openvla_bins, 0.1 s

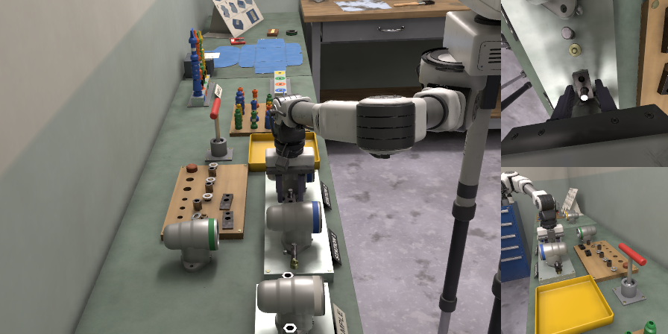R 95 71 1352, 5 88 47, -100 3 4, 38. Base. Camera 746, -5 -88 -46

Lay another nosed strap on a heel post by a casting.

128 126 127 128 128 128 87 128 128 128
